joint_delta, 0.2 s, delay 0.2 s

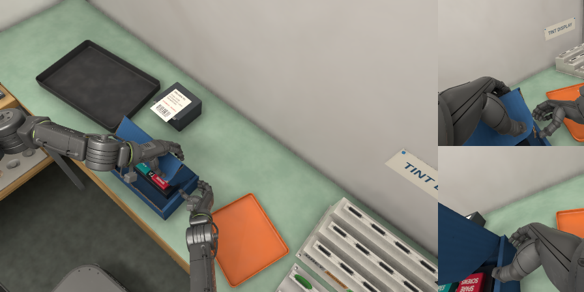R joints 73 59 -95 97 66 -13 98, 596 -176 77, 16 87 -46, 92 -30 -24, 56, tips 18 4 104, 18 73 105, 3 73 105, -10 73 102, -23 74 92. L joints 78 12 -73 94 38 -68 80, 574 -123 208, 15 -43 -89, -97 13 -23, 54, tips 13 -6 104, 18 -73 105, 3 -73 105, -10 -74 102, -23 -75 92. Torso joints 805. Base. Camera 318 -401 981, 44 24 -87, 59 -81 7

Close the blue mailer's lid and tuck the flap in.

R497497500495494502500485t485505499i500500500m500501499r500500499l500499500 L425535446623306494591499t498500500i500500500m500499500r500500500l499499500 B500500500
